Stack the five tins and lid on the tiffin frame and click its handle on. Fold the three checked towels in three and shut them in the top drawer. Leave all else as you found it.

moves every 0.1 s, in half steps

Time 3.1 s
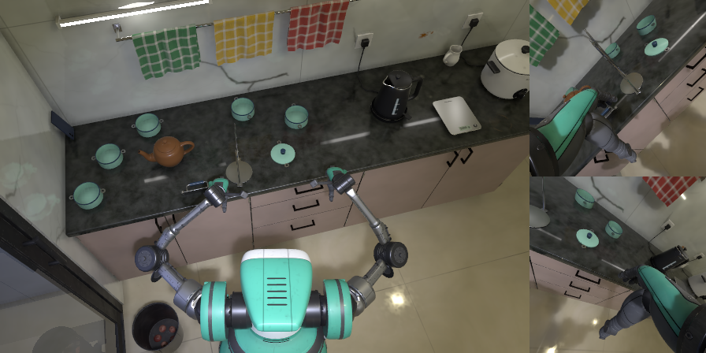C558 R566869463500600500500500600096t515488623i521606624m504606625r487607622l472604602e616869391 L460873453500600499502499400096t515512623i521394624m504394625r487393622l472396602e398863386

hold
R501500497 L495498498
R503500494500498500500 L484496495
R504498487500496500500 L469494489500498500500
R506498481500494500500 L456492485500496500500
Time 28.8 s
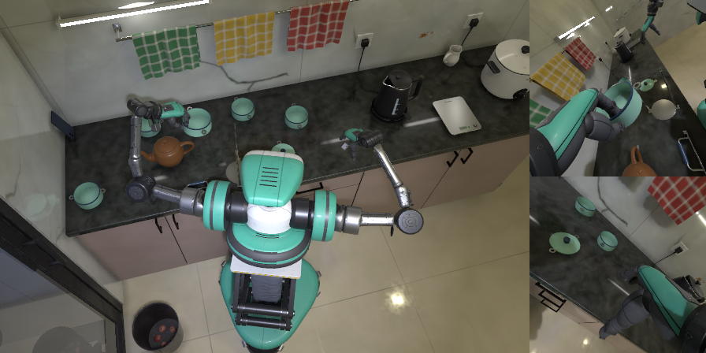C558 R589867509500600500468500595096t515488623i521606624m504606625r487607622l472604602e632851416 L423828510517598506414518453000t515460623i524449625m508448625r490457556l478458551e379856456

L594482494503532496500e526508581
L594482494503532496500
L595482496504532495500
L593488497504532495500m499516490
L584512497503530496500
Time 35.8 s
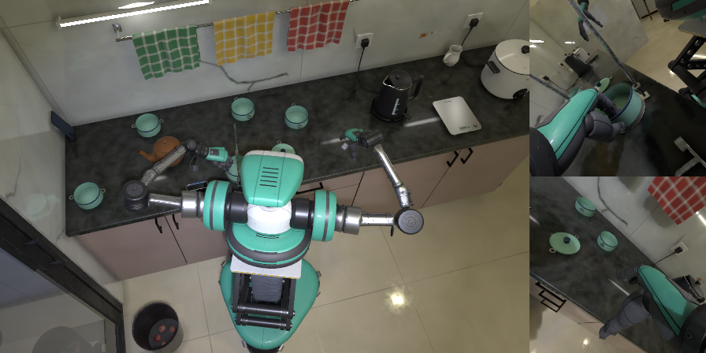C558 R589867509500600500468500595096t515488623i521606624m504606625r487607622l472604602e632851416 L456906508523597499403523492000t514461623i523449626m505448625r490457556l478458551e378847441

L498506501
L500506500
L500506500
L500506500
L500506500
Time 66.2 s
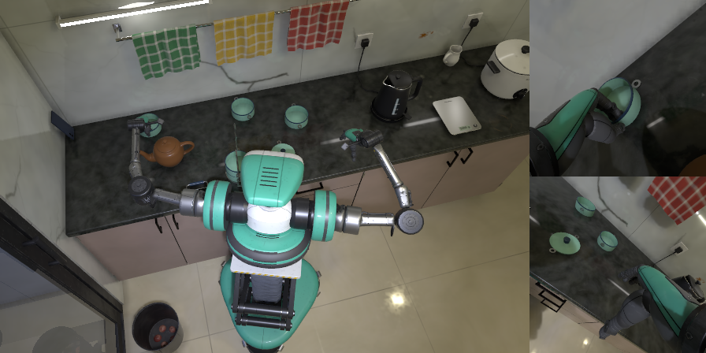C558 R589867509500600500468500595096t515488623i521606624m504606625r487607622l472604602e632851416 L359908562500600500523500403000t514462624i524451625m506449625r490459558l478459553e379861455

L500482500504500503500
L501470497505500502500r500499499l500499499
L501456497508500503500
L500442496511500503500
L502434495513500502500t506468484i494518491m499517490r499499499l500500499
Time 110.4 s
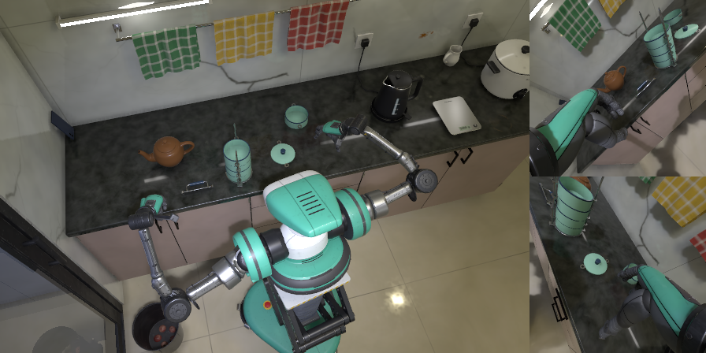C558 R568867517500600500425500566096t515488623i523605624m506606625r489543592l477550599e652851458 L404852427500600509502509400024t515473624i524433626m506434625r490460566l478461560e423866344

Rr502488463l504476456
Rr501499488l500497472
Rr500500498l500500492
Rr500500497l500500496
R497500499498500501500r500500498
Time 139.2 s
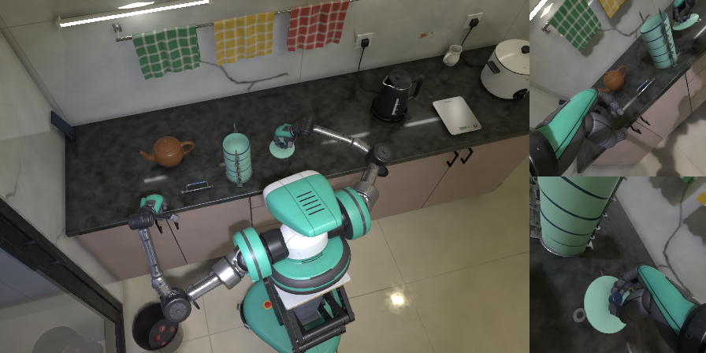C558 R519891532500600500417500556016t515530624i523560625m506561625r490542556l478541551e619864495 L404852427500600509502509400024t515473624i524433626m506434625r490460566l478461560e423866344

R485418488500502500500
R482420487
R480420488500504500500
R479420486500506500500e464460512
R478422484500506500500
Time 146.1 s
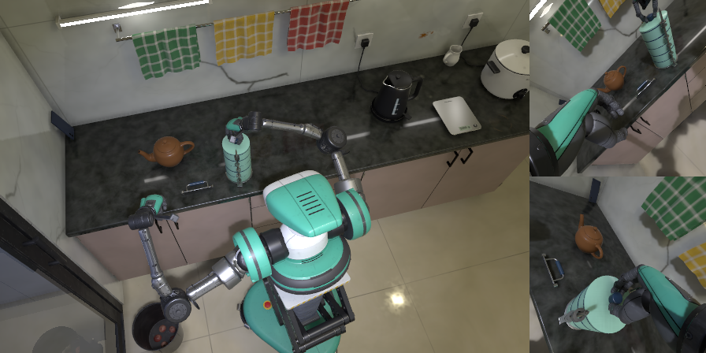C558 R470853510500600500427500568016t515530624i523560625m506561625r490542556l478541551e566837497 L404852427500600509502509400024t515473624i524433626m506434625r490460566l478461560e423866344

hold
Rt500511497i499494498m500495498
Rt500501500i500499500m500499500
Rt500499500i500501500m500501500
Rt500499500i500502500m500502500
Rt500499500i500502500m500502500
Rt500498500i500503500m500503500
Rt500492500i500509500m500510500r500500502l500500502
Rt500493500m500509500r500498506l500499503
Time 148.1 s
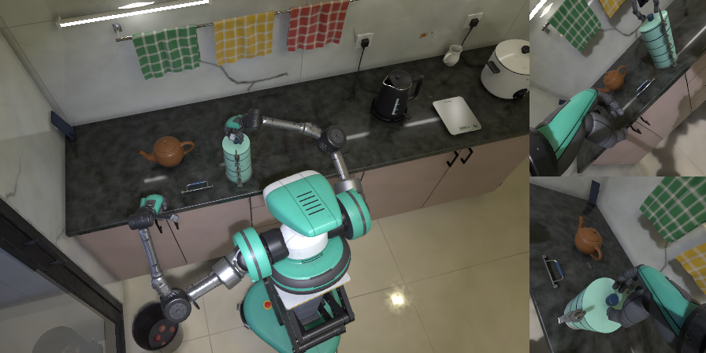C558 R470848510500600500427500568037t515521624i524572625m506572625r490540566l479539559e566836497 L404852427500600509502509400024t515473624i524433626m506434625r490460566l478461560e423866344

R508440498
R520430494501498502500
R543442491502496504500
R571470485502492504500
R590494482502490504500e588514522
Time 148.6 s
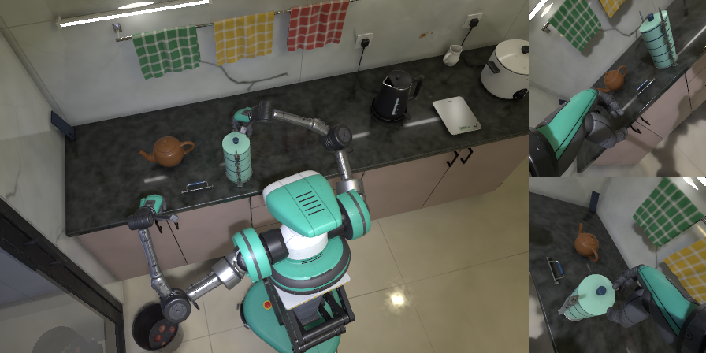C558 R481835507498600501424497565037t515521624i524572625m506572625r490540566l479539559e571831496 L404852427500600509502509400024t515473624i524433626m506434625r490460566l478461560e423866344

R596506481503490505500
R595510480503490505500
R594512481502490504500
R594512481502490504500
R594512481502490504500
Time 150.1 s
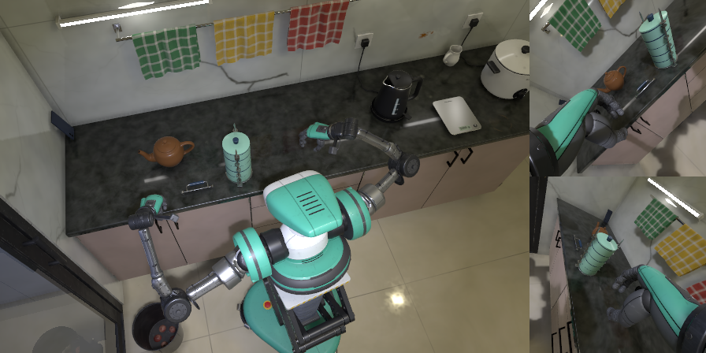C558 R546842495484598508413482546037t515521624i524572625m506572625r490540566l479539559e639853479 L404852427500600509502509400024t515473624i524433626m506434625r490460566l478461560e423866344

R514502497500498500500
R506500499
hold
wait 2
L500500500
L498502501
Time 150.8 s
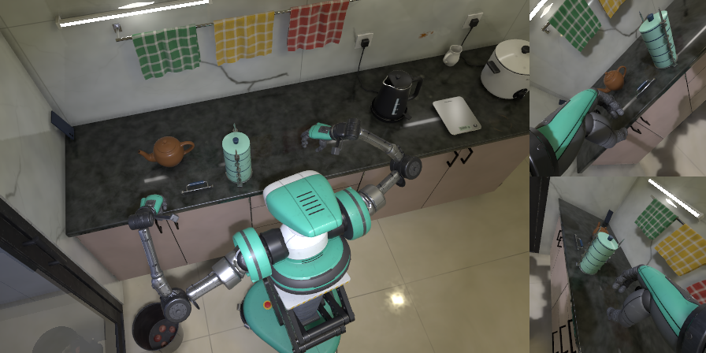C558 R547842494484598508413482545037t515521624i524572625m506572625r490540566l479539559e641853477 L404852427500600509502509400024t515473624i524433626m506434625r490460566l478461560e423866344

L496506500499498498500
L492510502500494496500
L490514503500494496500e500512504
L488518504500492496500e500520504
L485522506502490495500e500518504
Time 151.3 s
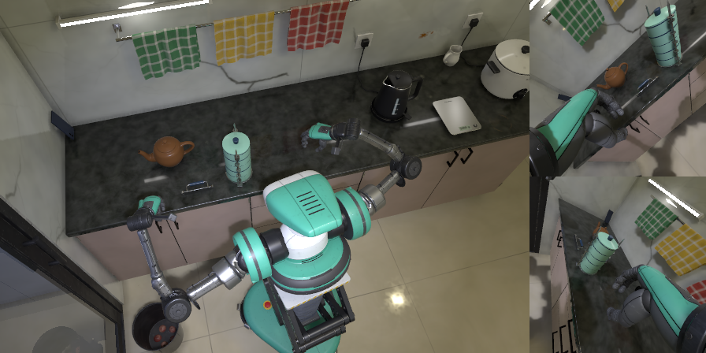C558 R547842494484598508413482545037t515521624i524572625m506572625r490540566l479539559e641853477 L402856428503600509508508401024t515473624i524433626m506434625r490460566l478461560e423868345

L484526508501490493500e499520507
L482534509500490491500e498526510
L481534516500490491500e498526510
L483540520499488489500e498526513
L485542523499488489500e496528518
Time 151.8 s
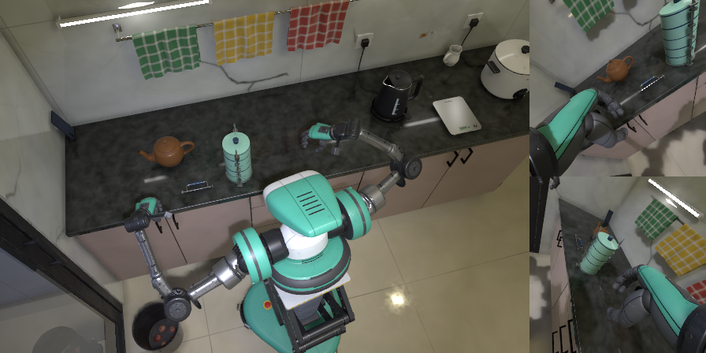C558 R547843494484598508413483545037t515521624i524572625m506572625r490540566l479539559e641853477 L397866431511599509518507402024t515473624i524433626m506434625r490460566l478461560e423874347

L488544529499490489500e497534520
L491546534499490489500e495532525
L494546541500492491500e496534527
L500546547498492492500e494532532
L505544554498494492500e493530538
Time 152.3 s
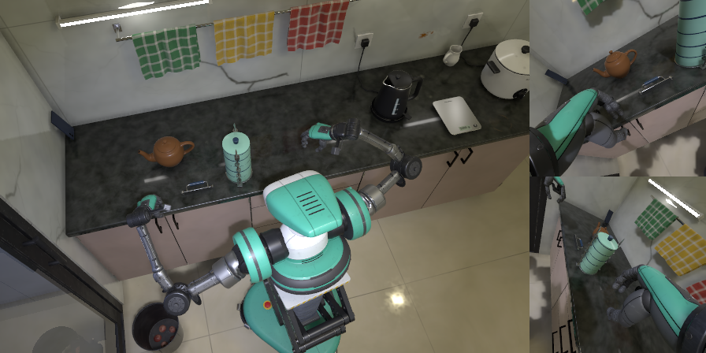C558 R547842494484598508413482545037t515521624i524572625m506572625r490540566l479539559e641853477 L396878442520598508527503404024t515473624i524433626m506434625r490460566l478461560e421883354

L511542560498496492500e493528542
L515540564497496495500e492524545
L522536568496498497500e492522549
L528530571497500499500e491520552
L531524572498502501500e491514552
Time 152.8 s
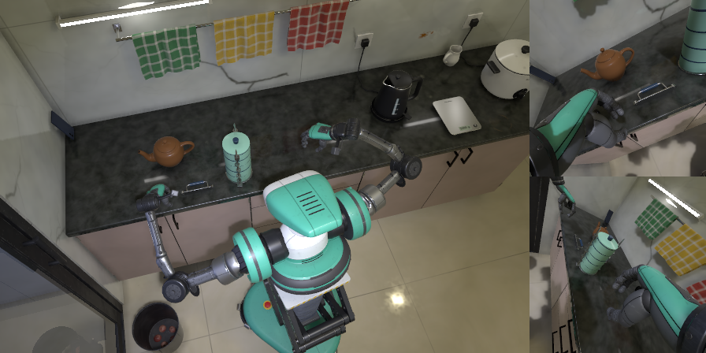C558 R547842494484598508413483545037t515521624i524572625m506572625r490540566l479539559e641853477 L401888460523597505528499404024t515473624i524433626m506434625r490460566l478461560e418888367

L534520570497502504500e493510551
L536514569498502505500e494504553
L540510567499502507500e493500551
L538508564498502510500e494496548
L538506559498504510500e494492546
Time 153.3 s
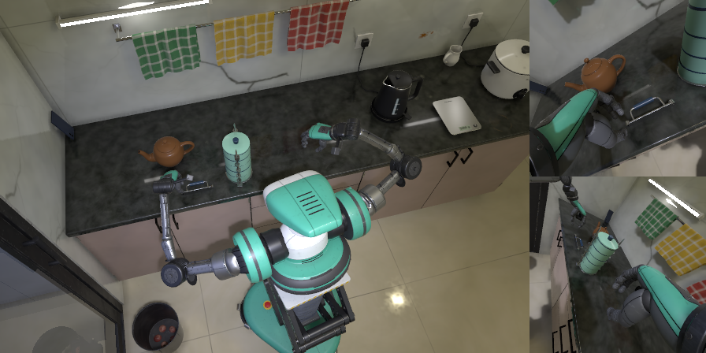C558 R547842494484598508413483545037t515521624i524572625m506572625r490540566l479539559e641853477 L411891478517599502526497403024t515473624i524433626m506434625r490460566l478461560e416888381

L535500554499504512500e494488541
L531500547499502512500e494486537
L528498542499502512500e497486533
R500498500 L526496536501502511500e497484529
L523496531501502511500e497484524
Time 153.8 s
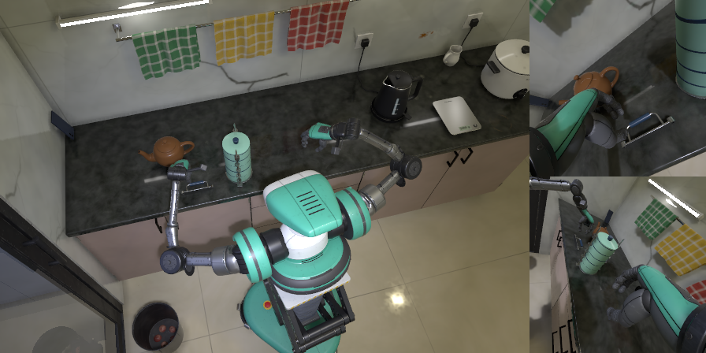C558 R547842494484598508413483545037t515521624i524572625m506572625r490540566l479539559e641853477 L418891489506600500524499403024t515473624i524433626m506434625r490460566l478461560e415884391

L520496526500502509500e498486522
L516494521499502507500e498488517
L510496515501500506500e499490512
L507498510500500504500e499494507
L505498504
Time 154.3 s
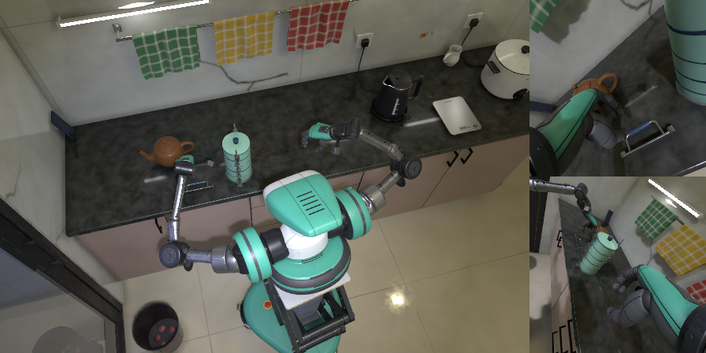C558 R547842494484598508413482545037t515521624i524572625m506572625r490540566l479539559e641853477 L421891494501600499523499403024t515473624i524433626m506434625r490460566l478461560e414881396

L501500502501500502500
hold
hold
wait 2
L502510499
L502522499
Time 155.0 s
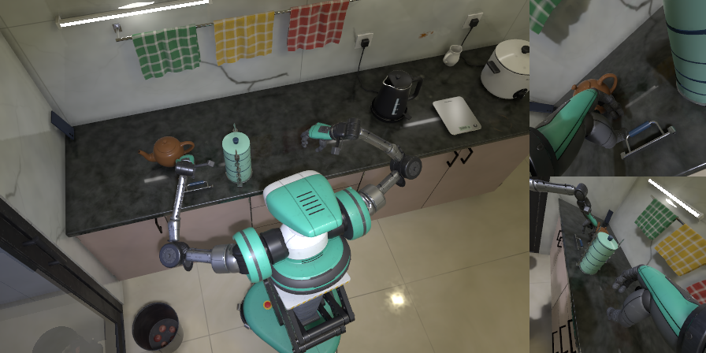C558 R547842494484598508413482545037t515521624i524572625m506572625r490540566l479539559e641853477 L421891494500600500523500403024t515473624i524433626m506434625r490460566l478461560e414881396

L504538498
L504548498
L504550498
L502544499
L502532499
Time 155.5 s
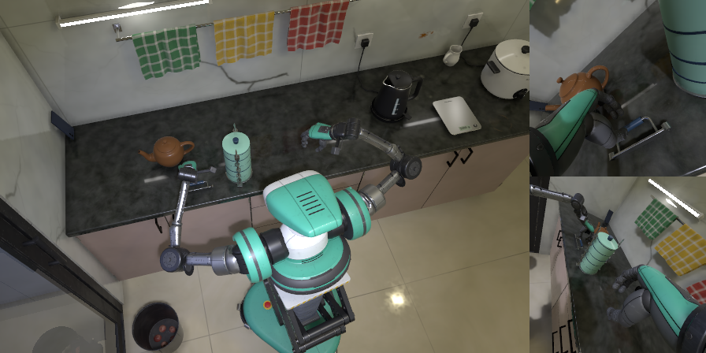C558 R547842494484598508413482545037t515521624i524572625m506572625r490540566l479539559e641853477 L422903494500600500523500403024t515473624i524433626m506434625r490460566l478461560e415885392

L502522499
hold
hold
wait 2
L500500500
L500504500
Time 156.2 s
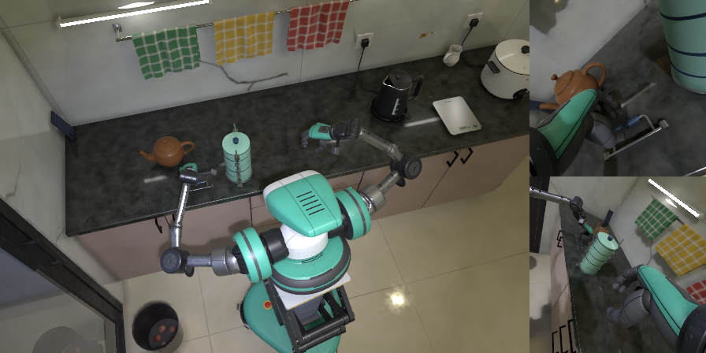C558 R547842494484598508413482545037t515521624i524572625m506572625r490540566l479539559e641853477 L422906494500600500523500403024t515473624i524433626m506434625r490460566l478461560e415885391

L500508500
L500510500
L500508500
L500508500
L500510500
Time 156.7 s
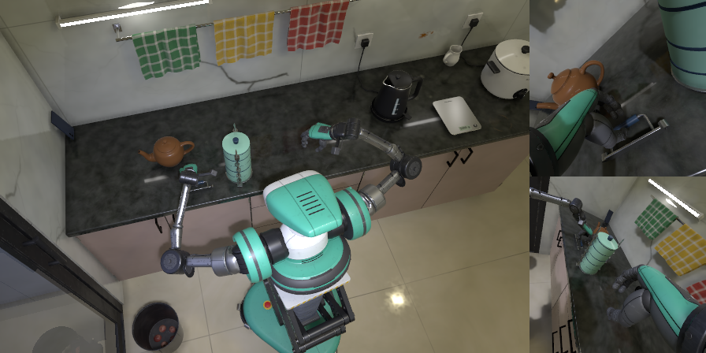C558 R547842494484598508413482545037t515521624i524572625m506572625r490540566l479539559e641853477 L422908494500600500523500403024t515473624i524433626m506434625r490460566l478461560e415886390

L502510499
L502510499
L500508500
L500508500
L500510500
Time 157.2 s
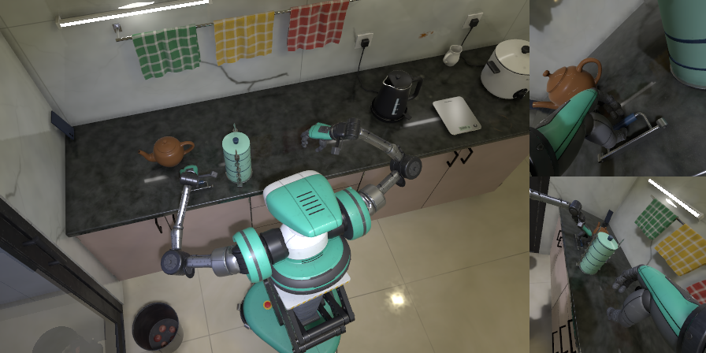C558 R547842494484598508413482545037t515521624i524572625m506572625r490540566l479539559e641853477 L422911494500600500523500403024t515473624i524433626m506434625r490460566l478461560e415887390

L500510500
L500510500
L500508500
hold
L500500500
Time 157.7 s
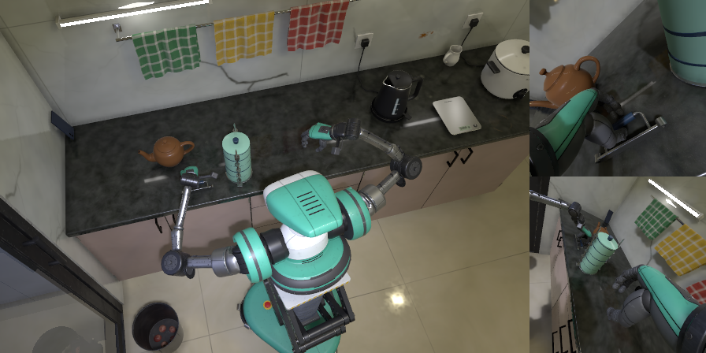C558 R547842494484598508413482545037t515521624i524572625m506572625r490540566l479539559e641853477 L422913494500600500523500403024t515473624i524433626m506434625r490460566l478461560e416887389

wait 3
Lt500499500
hold
Lt500495500i500506500m500505500
hold
Lt500495500i500507500m500505500
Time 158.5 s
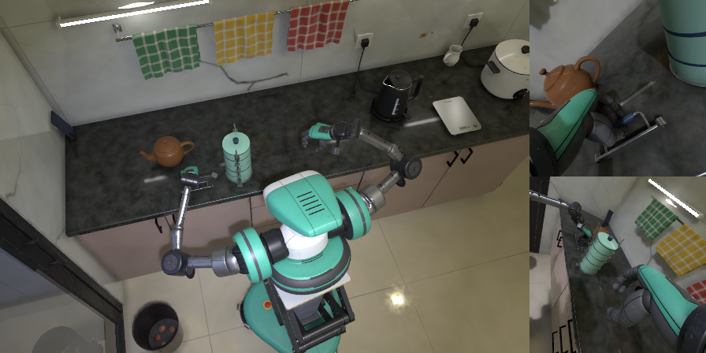C558 R547842494484598508413482545037t515521624i524572625m506572625r490540566l479539559e641853477 L422913494500600500523500403016t515470625i524439626m506438625r490460566l478461560e416887389

Lt500495500i500506500m500506500
Lt500495500i500507500m500505500
Lt500500499i500502499
Lt501484495i498509497m499506497r500500499l501500499
Lt503470487i497515493m499512493r500500497l501500497
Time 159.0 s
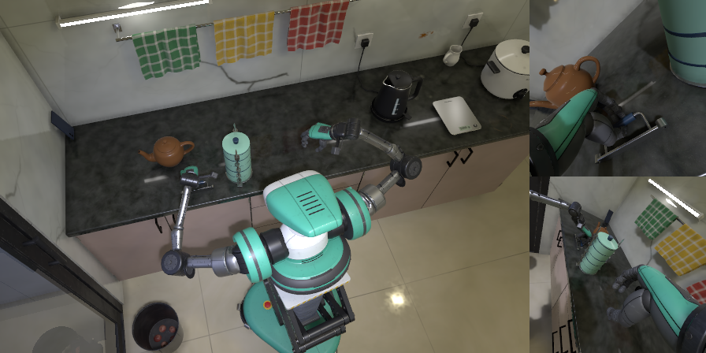C558 R547842494484598508413482545037t515521624i524572625m506572625r490540566l479539559e641853477 L422913494500600500523500403011t515469624i524443626m506442625r490460565l479461559e416887389

Lt505460480i496520491m499517490
Lr500500497l501500497
Lm497518490r500500497l501499497
Lt506462481
Lr500500497l500500498
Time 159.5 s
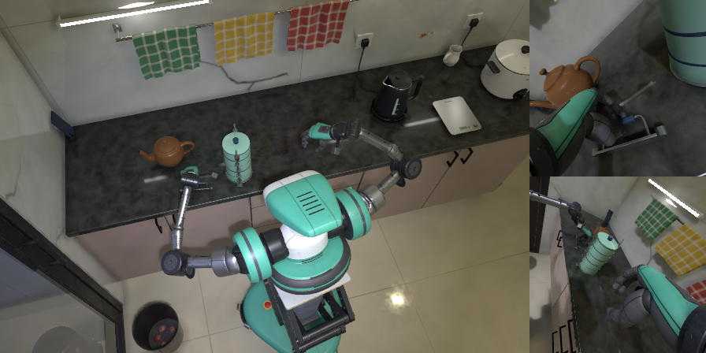C558 R547842494484598508413482545037t515521624i524572625m506572625r490540566l479539559e641853477 L422913494500600500523500403009t513467624i526444625m507441625r490460561l479460555e416887389

Lt508462481l500500498
Lr500499497l500500498
L500496500
L500490500
L500482500t509462481r500499499l500499499
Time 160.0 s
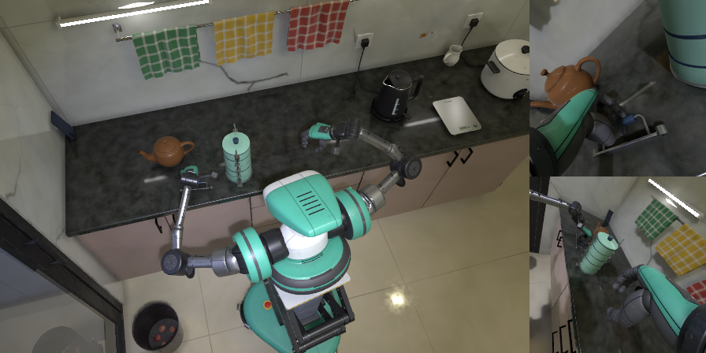C558 R547842494484598508413483545037t515521624i524572625m506572625r490540566l479539559e641853477 L422912494500600500523500403009t513467624i526444625m507441625r490459558l479460552e416887389

L499474498
L499464498
L500456500i494519491r499499499l500499499
L502454499
L500452500
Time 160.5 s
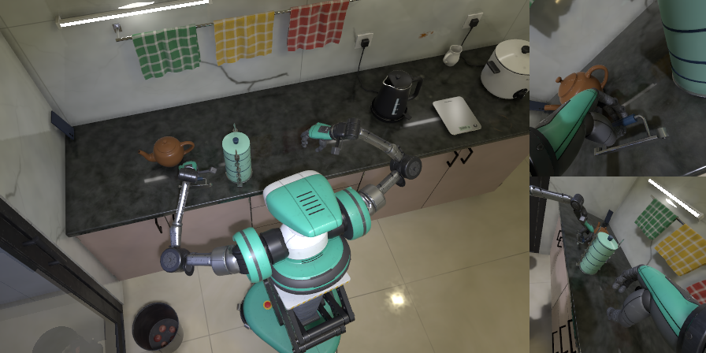C558 R547842494484598508413482545037t515521624i524572625m506572625r490540566l479539559e641853477 L422901494500600500523500403009t514468624i529446625m507441625r490458556l478459551e415885392

L500452500t509461480i490518491m498519489r500498499
L502456499
L502464499
L500470500
L500478500
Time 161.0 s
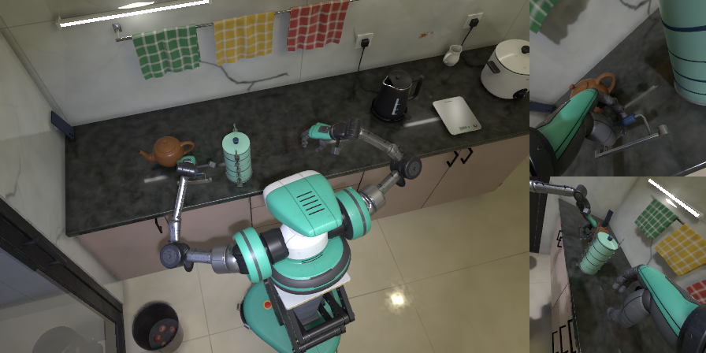C558 R547842494484598508413483545037t515521624i524572625m506572625r490540566l479539559e641853477 L422892494500600500523500403009t515468624i529445625m505442625r490457556l478459551e415882396

L500484500t509461480i491520490m500518490
L500492500
hold
Lt506460480i498522490m502512494
Lt502461480m502509496
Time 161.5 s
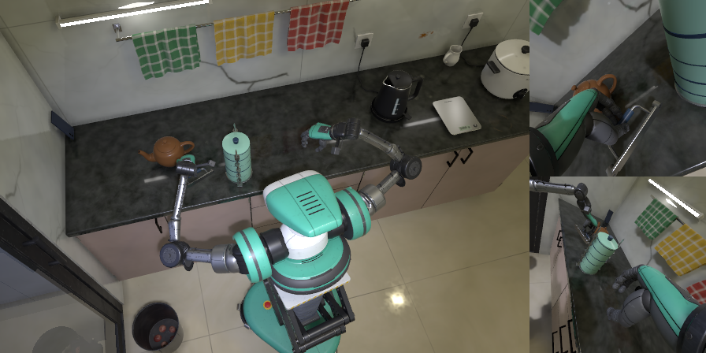C558 R547842494484598508413483545037t515521624i524572625m506572625r490540566l479539559e641853477 L422890494500600500523500403008t522467624i521441626m504448623r490457556l478459551e415882397

hold
Lt498462481i498525489
hold
L502496499500502500500
L502490499502506499500t498462481m501511494
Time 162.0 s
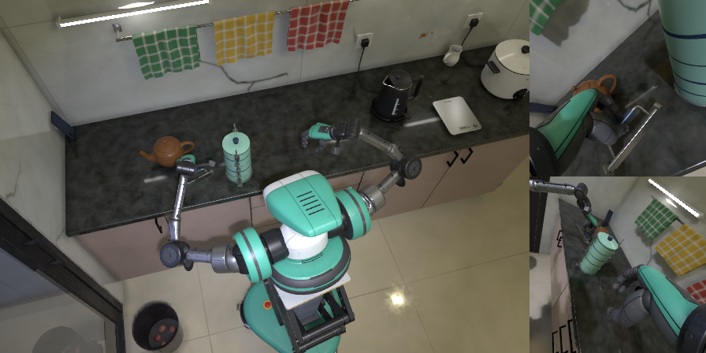C558 R547842494484598508413483545037t515521624i524572625m506572625r490540566l479539559e641853477 L422890494500600500522500402008t520467624i522440626m505446624r490457556l478459551e415882397

L499484498505508497500
L499478498509512495500
L499470498510518493500t497462481i497524489m498511494
L500462500513520491500
L500458500516524492500
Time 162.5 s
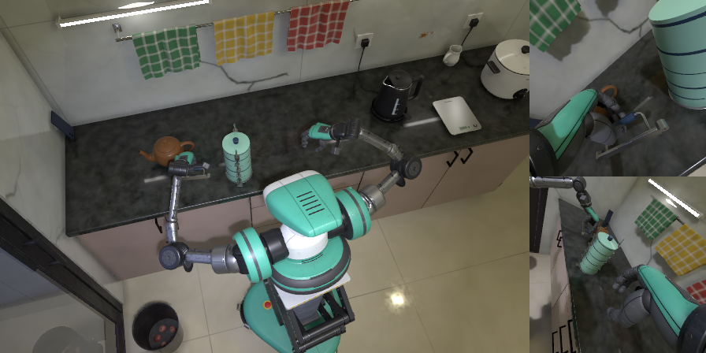C558 R547842494484598508413482545037t515521624i524572625m506572625r490540566l479539559e641853477 L422882494506599509507509401009t514466624i526444626m508441626r490457556l478459551e414881395

L502456499518526491500t501463481i494521490m497516491
L502454499517526489500t506464482i494519491m496520489
L500454500517526489500
L500456500516526492500t511464482i494515492
L500456500516526492500
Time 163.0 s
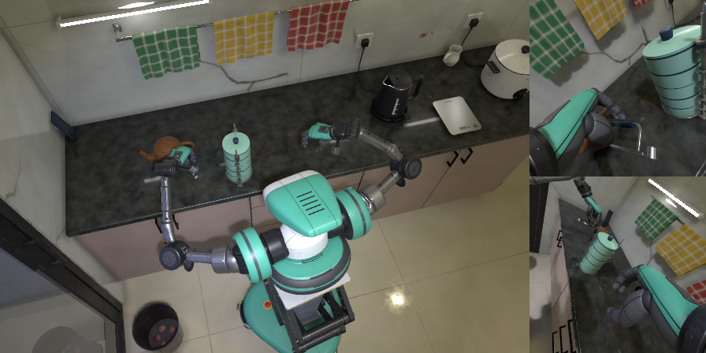C558 R547842494484598508413482545037t515521624i524572625m506572625r490540566l479539559e641853477 L423870495518596522485525404007t507465623i522446625m511440626r490457556l478459551e414881395

L500456500517526489500t514464482m494522488
L500456500517526489500
L500456500516526492500t517464482i500517492
L500456500516526492500i500520491
L500456500517526489500t507463481i497522490m501517491
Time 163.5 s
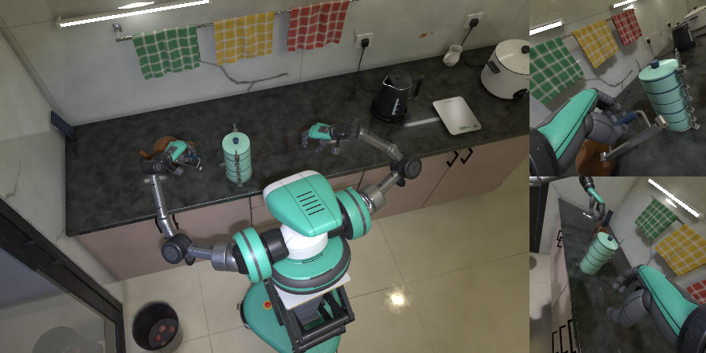C558 R547842494484598508413482545037t515521624i524572625m506572625r490540566l479539559e641853477 L423858495533589530465541416008t519468624i529444625m504445624r490457556l478459551e415881402

L501456502517526489500
L501456502516526492500t502462481m501514493
L501456502516526492500
L503458501517526489500
L505460502517524489500
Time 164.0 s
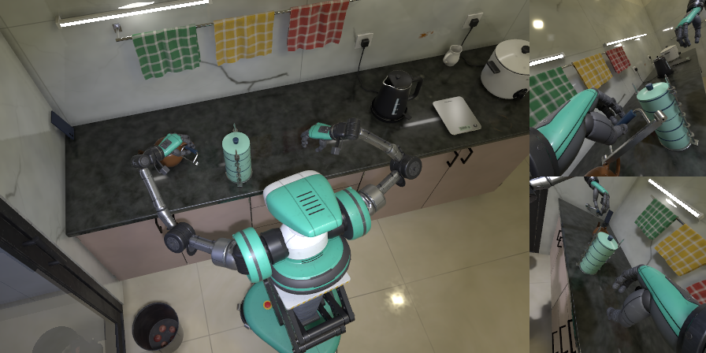C558 R547842494484598508413482545037t515521624i524572625m506572625r490540566l479539559e641853477 L424847496549580533452557434008t518467624i525442626m503445624r490457556l478459551e418878412

L506464503517522489500t501462481m502513493
L512466505519522488500
L516472505519522485500
L519474506519520485500
L514482506516516487500
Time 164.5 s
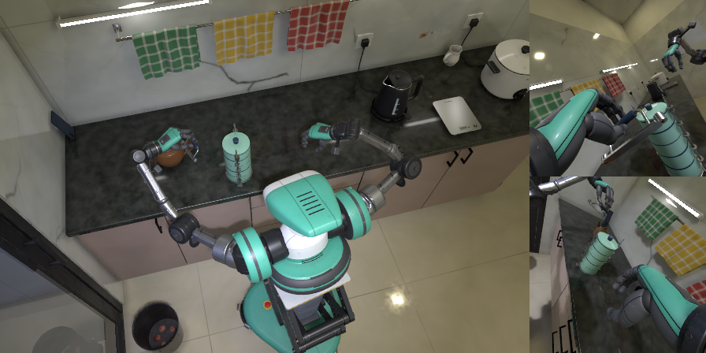C558 R547842494484598508413483545037t515521624i524572625m506572625r490540566l479539559e641853477 L429838498565568535448573455008t518467624i525442626m504445624r490457556l478459551e421875421

hold
L502498499t500462480i494523489m501513493
hold
hold
Lt502462481i493521490m497513493
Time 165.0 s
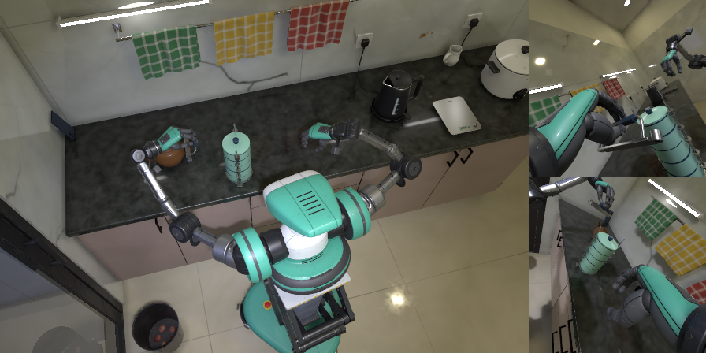C558 R547842494484598508413482545037t515521624i524572625m506572625r490540566l479539559e641853477 L429838498567566535449575457008t512466624i526446625m509441625r490457556l478459551e422876422

L503498501502502499500
L511494503508508494500t508463482i494518491m497518491
L522488507516514487500t511464482m498520490
L529486508520516483500
L530488509522516482500t509474486i500512495m496515493e519516519
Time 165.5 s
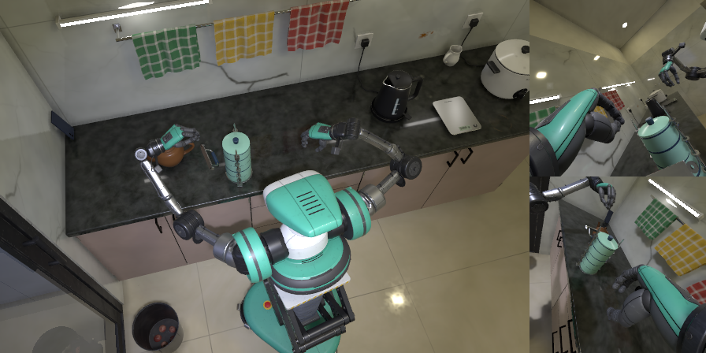C558 R547842494484598508413483545037t515521624i524572625m506572625r490540566l479539559e641853477 L434835499576554536453584472000t509455620i519454621m509446623r490457556l478459551e425877426

L530488509522516482500m496515492e520514521
L529488508520516483500t506504505i505493504m498503502r500503511l501502509e520510526
L519494506512512489500t506504505i504494504
Lt505503503m503504500r500502508
Lt504489497i500504499m500508496r500500501l500500501
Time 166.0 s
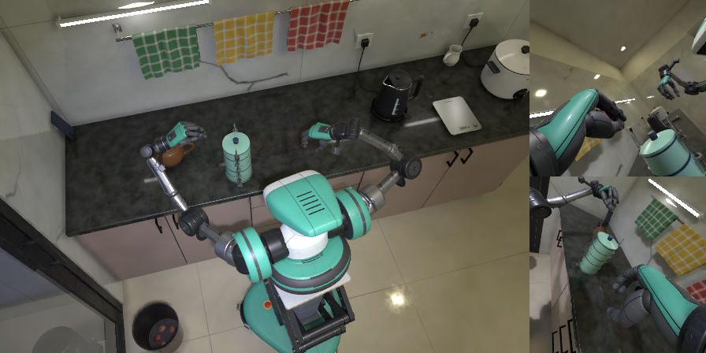C558 R547842495484598508413483545037t515521624i524572625m506572625r490540566l479539559e641853477 L439833501584543534460590486000t514458624i524449626m506447626r490460566l479461559e429880430

Lt503481492i498510496m499510494r500500497l500500497
Lt502489496i499505498m499506497l501500497
Lt502498500i499501500m500502499r500500497
Lt501498500r500500497l501499498
Lt501498499l500500498
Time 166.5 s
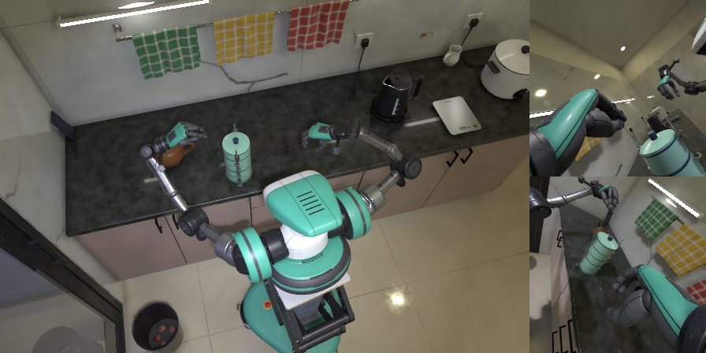C558 R547842494484598508413482545037t515521624i524572625m506572625r490540566l479539559e641853477 L439833501584543534460590486000t514457624i524449626m506448626r490460561l479460555e429880430

Lt501498499r500499499l500500499
Lr500499501l500500501
Lt501496499m500503499
Lr500500501
hold
Lt501497499i500501499l500500501
Lr500500501
hold
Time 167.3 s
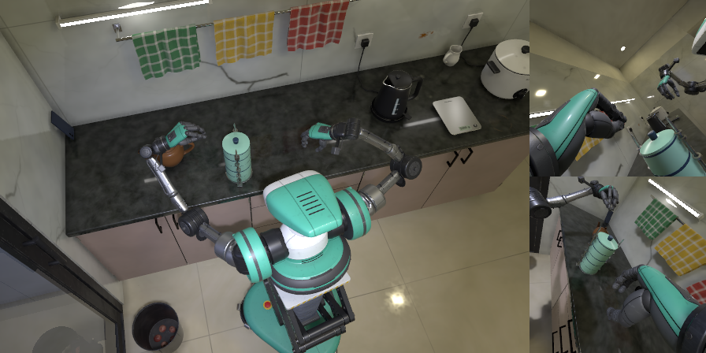C558 R547842494484598508413482545037t515521624i524572625m506572625r490540566l479539559e641853477 L439833501584543534460590486000t513458624i523452625m506449626r490459563l479460557e429880430

Lt502497499m500502499
hold
hold
Li501498500
hold
hold
Lt501497499r500500501l500501501
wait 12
Li501497501
hold
Li501498500
hold
Li500499500
Lt501498499i500498500
hold
Lt501497499
Lt501496499m500502499r500500499l501499499
hold
Lr500500498l500499499
Ll500500499
hold
hold
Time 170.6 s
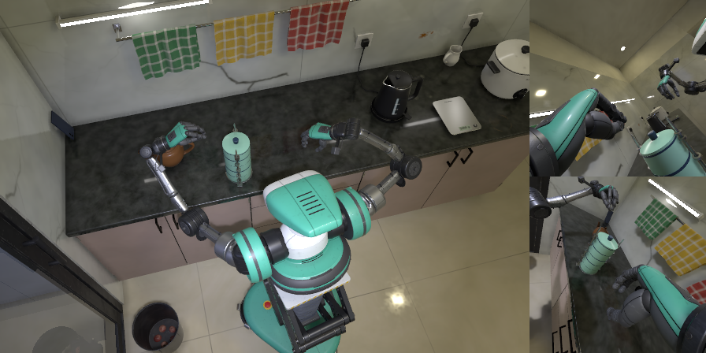C558 R547842494484598508413482545037t515521624i524572625m506572625r490540566l479539559e641853477 L439833501584543534460590486000t514459624i523452625m506449626r490459562l479460556e429880430

hold
hold
hold
hold
hold
Lt501497499
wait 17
Lt500497499i501497501
hold
Li501498500
Lt500496499
Lt500497499l500500499
hold
Ll501500500
Ll500500501
Ll500500501
hold
hold
hold
hold
hold
hold
hold
hold
hold
hold
hold
hold
hold
Li500498500
hold
hold
Lt501496499
hold
Ll500500499
hold
hold
Ll501500500
hold
hold
hold
Li501498500
Lt500497499
hold
Ll500500501
hold
Lr500500501
hold
hold
hold
hold
hold
hold
hold
hold
hold
hold
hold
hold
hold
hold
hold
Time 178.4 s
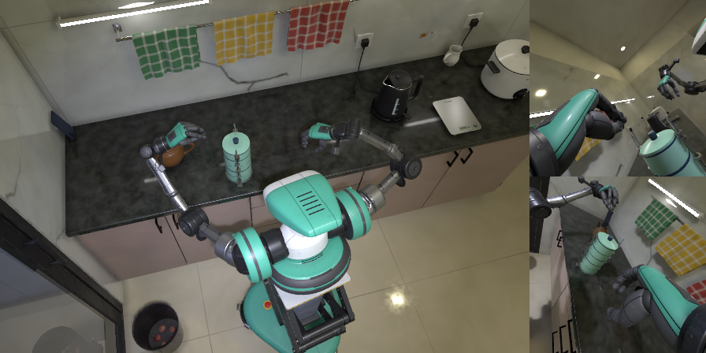C558 R547842494484598508413482545037t515521624i524572625m506572625r490540566l479539559e641853477 L439833501584543534460590486000t513459624i523453625m506449626r490459563l479460557e429880430

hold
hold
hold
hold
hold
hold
Lt500496499
Li500498500
hold
Lt500497499
hold
hold
Lt501496499
hold
hold
hold
hold
Lt500497499
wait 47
Lt500496499
hold
hold
Lt500497499
Li501498500
hold
hold
hold
Ll500500501
Lr500500501
hold
hold
hold
hold
hold
hold
hold
hold
hold
Li500498500
hold
hold
hold
Lr500500499
Ll501500499
hold
hold
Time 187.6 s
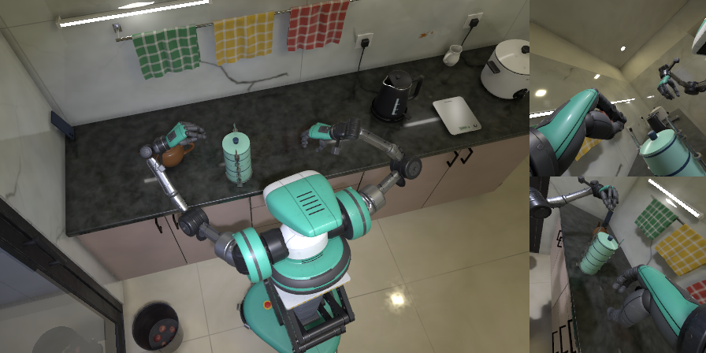C558 R547842494484598508413482545037t515521624i524572625m506572625r490540566l479539559e641853477 L439833501584543534460590486000t513459624i523453625m506449626r490459563l479460557e429880430

hold
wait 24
L495502491500496500500m500501499
L488506481498492501500t500502499i501493501m500497499r500500501l500500501
L478510471497488504500t500510500i501491501m500490500r500500502l500500502
L469514462496482505500t500514500i502483501m500487500
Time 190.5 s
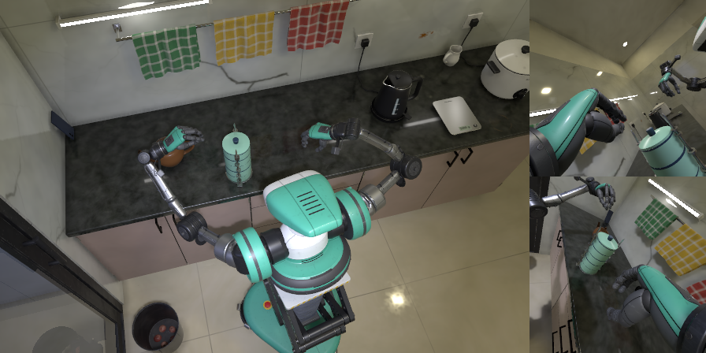C558 R547842494484598508413482545037t515521624i524572625m506572625r490540566l479539559e641853477 L436835497581545539459590482005t513464624i524447626m506442625r490459564l479460558e427883426

L460520449494476505500t501512500i501485500r500500502l500500502
L453524436492472506500t501506500i500490500l500501501
L451526431492470506500
L450528429491470509500
L450528429491468509500t501499500
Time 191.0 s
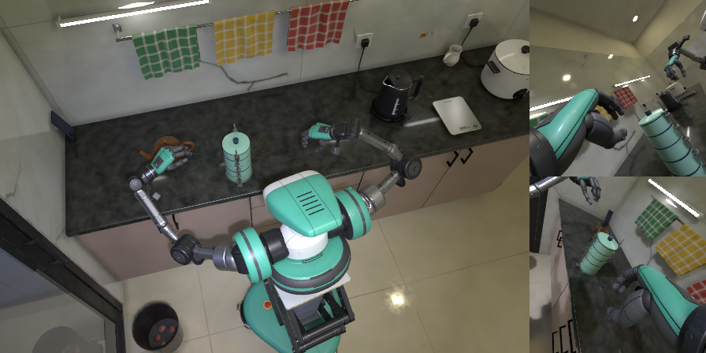C558 R547842494484598508413482545037t515521624i524572625m506572625r490540566l479539559e641853477 L422842480564553555461585464023t514473624i524434626m506435625r490459566l479461559e421893406

L449528432490468507500
L449530432490470507500
L451532431491470509500
L453538432491470509500
L458546436490470507500
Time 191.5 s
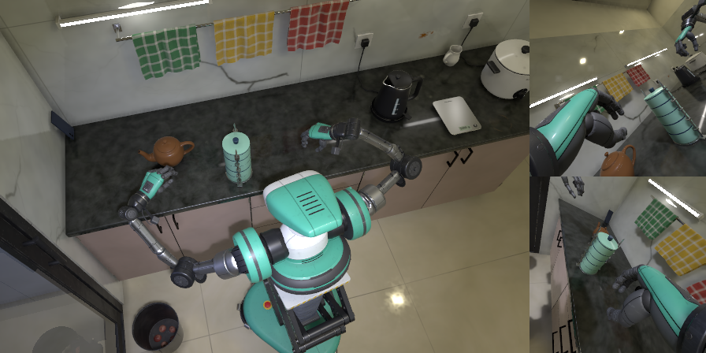C558 R547842494484598508413482545037t515521624i524572625m506572625r490540566l479539559e641853477 L408852462542562567468579447022t514472624i524434626m506435625r490459566l479461559e422900385

L464556440488472506500
L470566443488474506500
L478574448487476505500
L483578455487480505500e542538455
L488580459486482503500
